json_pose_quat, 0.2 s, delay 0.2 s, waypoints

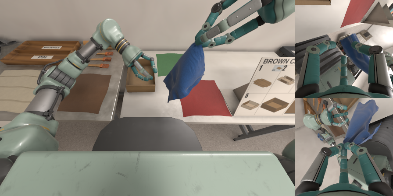R 340 -134 1194, 15 66 -74, -89 -24 -39, 0, tips 0 -6 148, 8 4 149, -7 5 149. L 431 -15 987, -41 -70 -58, 72 -65 26, 46, tips 0 31 147, 27 -15 146, -27 -16 147. Base. Head 0 57. Camera 95 -1 1312, 54 0 -84, 0 -100 0
{"right": {"position": [0.340, -0.134, 1.194], "rotation": [0.339, -0.776, 0.516, 0.131], "gripper": 0.000, "thumb": [0.000, -0.006, 0.148], "index": [0.008, 0.004, 0.149], "middle": [-0.007, 0.005, 0.149]}, "left": {"position": [0.431, -0.015, 0.987], "rotation": [0.288, 0.836, 0.306, -0.354], "gripper": 0.046, "thumb": [0.000, 0.031, 0.147], "index": [0.027, -0.015, 0.146], "middle": [-0.027, -0.016, 0.147]}, "base": [0.000, 0.000, 0.000], "head": [-0.001, 0.994]}

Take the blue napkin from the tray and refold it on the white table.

{"right": {"position": [0.339, -0.134, 1.194], "rotation": [0.335, -0.776, 0.517, 0.133], "gripper": 0.013, "thumb": [0.000, 0.011, 0.139], "index": [-0.014, -0.008, 0.134], "middle": [0.015, -0.008, 0.134]}, "left": {"position": [0.443, -0.052, 0.989], "rotation": [0.199, 0.821, 0.330, -0.420], "middle": [-0.026, -0.016, 0.147]}, "base": [-0.001, 0.000, 0.000]}
